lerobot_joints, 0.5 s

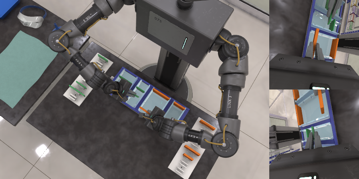R joints 75 26 -108 109 -44 7 -97, 346 -42 88, -37 50 -78, 91 4 -41, 5. L joints 77 32 -107 109 -47 4 -104, 387 87 90, -25 -47 -84, -96 1 28, 9. Torso joints 872. Base. Camera 712 204 1454, -27 -18 -95, -57 82 1
{"right_j1.pos": 74.6, "right_j2.pos": 26.0, "right_j3.pos": -108.2, "right_j4.pos": 108.8, "right_j5.pos": -44.1, "right_j6.pos": 7.4, "right_j7.pos": -97.4, "right_grip.pos": 4, "left_j1.pos": 76.6, "left_j2.pos": 31.6, "left_j3.pos": -107.0, "left_j4.pos": 109.2, "left_j5.pos": -47.1, "left_j6.pos": 4.1, "left_j7.pos": -103.6, "left_grip.pos": 8, "t1.pos": 871.7, "forward.pos": 0.0, "left.pos": 0.0, "turn_left.pos": 0.0}

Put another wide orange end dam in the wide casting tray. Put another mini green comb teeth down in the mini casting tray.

{"right_j1.pos": 73.2, "right_j2.pos": 25.2, "right_j3.pos": -108.6, "right_j4.pos": 106.8, "right_j5.pos": -43.6, "right_j6.pos": 7.7, "right_j7.pos": -98.6, "right_grip.pos": 0, "left_j1.pos": 75.2, "left_j2.pos": 30.8, "left_j3.pos": -107.3, "left_j4.pos": 107.8, "left_j5.pos": -46.3, "left_j6.pos": 3.8, "left_j7.pos": -104.6, "left_grip.pos": 0, "t1.pos": 871.7, "forward.pos": 0.0, "left.pos": 0.0, "turn_left.pos": 0.0}
